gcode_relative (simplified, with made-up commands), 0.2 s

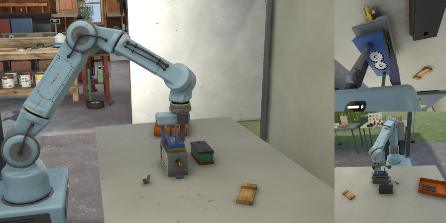R 564 -109 903, 0 1 -100, 100 -1 0, 50. Camera 284 -1227 1292, 20 95 -25, 98 -21 -2

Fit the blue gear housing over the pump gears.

G91 G1 X0.0 Y0.0 Z0.0 A0.0 B0.0 C0.0 S58.0
